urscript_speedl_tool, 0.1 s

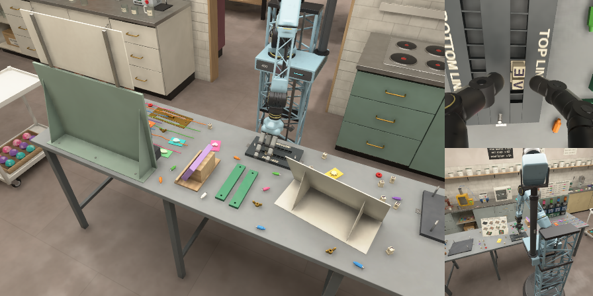R 236 1123 1271, -4 100 -8, -47 -8 -88, 31, tips 0 -31 177, 30 118 162, 0 24 178, -30 118 162. Base. Camera 1192, -1 66 75, 100 1 0

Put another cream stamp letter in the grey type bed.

speedl(in_tool([-0.218, -0.014, -0.103, -0.01, -0.08, 0.87]), a=5)
rq_move(211)
set_thumb([0.000, 0.000, 0.000])
set_index([0.000, -0.012, 0.013])
set_middle([0.000, 0.000, 0.000])
set_ring([0.000, -0.012, 0.013])
set_base([0.000, 0.000, 0.00])
